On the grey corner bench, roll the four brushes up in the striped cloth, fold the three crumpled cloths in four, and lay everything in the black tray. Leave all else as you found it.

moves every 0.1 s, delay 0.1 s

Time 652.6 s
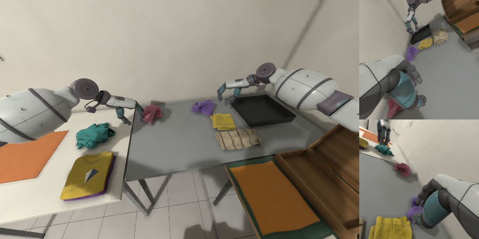C542 R567607415482598508416480550028t521533653i530582655m506583654e643562298 L435612369508600504413509451036t521470653i530414655m506414655e346568263 E490542

R467492504499511497500
R474494503499509497500
R480497503500506498500
R487498502500503499500e496495506
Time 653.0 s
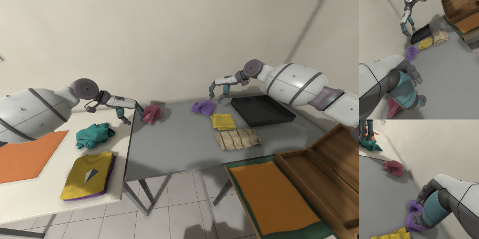C542 R555604416488599508422486561028t521533653i530582655m506583654e640560301 L436612369508600504413509451036t521470653i530414655m506414655e347568262 E490542

hold
hold
hold
R500500500
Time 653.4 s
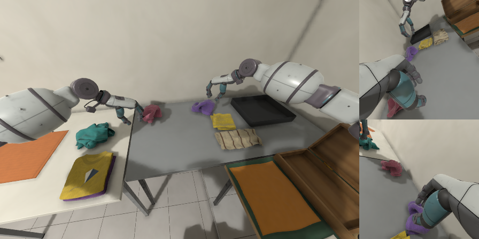C542 R552604417489599508424486564028t521533653i530582655m506583654e639558302 L436611369508600504413509451036t521470653i530414655m506414655e347568262 E490542

R499502503500501500500t500496500i500504500m500503500
R497505507500502500500t500493500i500507500m500507500
R495510512501503500500t500490500i500510500m500510500
R492513517501503501500
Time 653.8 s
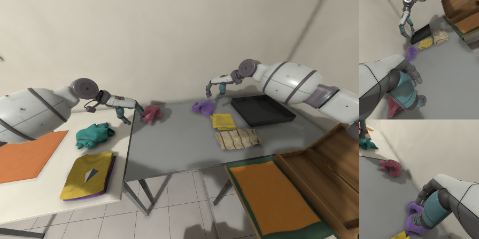C542 R551604418489599509425486565035t521530653i530586655m506586654e638559303 L435611369508600504413509451036t521470653i530414655m506414655e346568262 E490542

R491516519501504501500
R491516521501505501500
R491516521501505500500
R491516520501504500500
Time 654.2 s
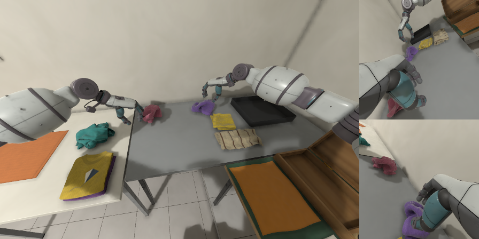C542 R548611426488599510429485569050t521523653i530593655m506593654e633562308 L435611369508600504413509451036t521470653i530414655m506414655e346568262 E490542

R491516520501504500500
R491516520501505501500e484505512
R491515520502504501500e485503511
R492513517502503500500e486504510
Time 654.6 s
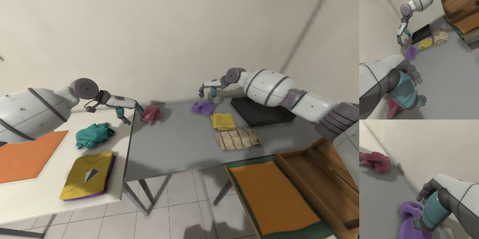C542 R544618435488599511434484573050t521523653i530593655m506593654e626565313 L435611369508600504413509451036t521470653i530414655m506414655e346568262 E490542

R495511513501503500500
R496507509501503500500
R498504506
hold
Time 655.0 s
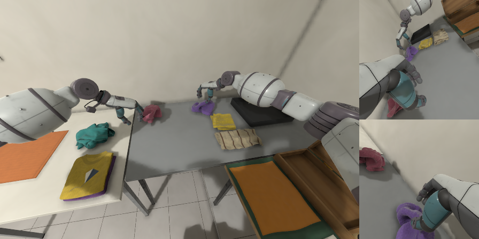C542 R542622441489598513437483576050t521523653i530593655m506593654e621567317 L436611369508600504413509451036t521470653i530414655m506414655e347568262 E490542

hold
hold
R499502503499499500500
R497506507499498499500
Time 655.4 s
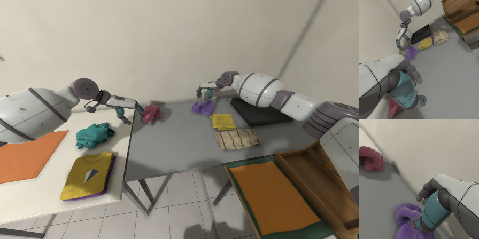C542 R541623442489598513437483576050t521523653i530593655m506593654e619568318 L435611369508600504413509451036t521470653i530414655m506414655e346568263 E490542

R496510510498497498500
R495513511498497498500
R495515511498496498500
R496516509498496498500
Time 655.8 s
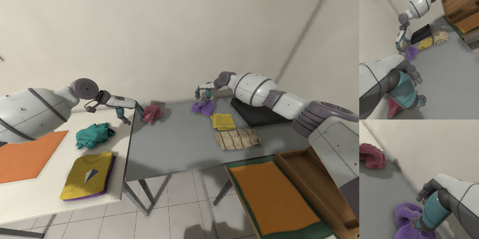C542 R539627446490599510433486573050t521523653i530593655m506593654e614569321 L435611369508600504413509451036t521470653i530414655m506414655e346568262 E490542

R498515507498497498500
R499515505499498498500
R500517503499499498500
R499518502
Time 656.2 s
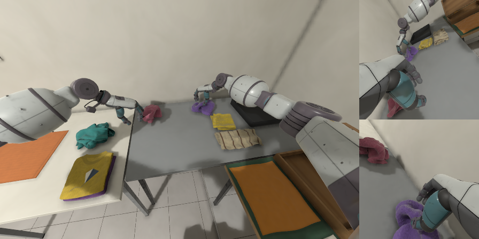C542 R539634448493599507430490571050t521523653i530593655m506593654e607572324 L435611369508600504413509451036t521470653i530414655m506414655e346568262 E490542

R499516502
R500514501
R500510500e498501502
R500507500499500499500
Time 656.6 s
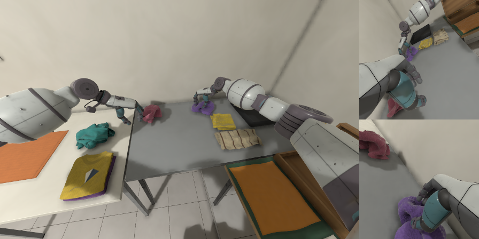C542 R538640449493600507430491571050t521523653i530593655m506593654e604575325 L435611369508600504413509451036t521470653i530414655m506414655e346568262 E490542

hold
R500501500500500500500
hold
hold
